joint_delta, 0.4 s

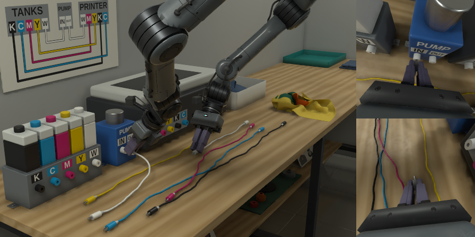R joints 46 24 -97 57 -28 17 -153, 443 -67 18, 0 64 -76, 100 0 0, 12. L joints 45 29 -97 76 -4 -46 -82, 541 146 62, 63 0 -78, -1 -100 -1, 12. Torso joints 707. Base. Camera -313 1140 570, 54 -79 -30, -82 -57 0

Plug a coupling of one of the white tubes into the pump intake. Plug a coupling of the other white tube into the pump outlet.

R503497499494498504500488 L510488508473497515498488 B500500500
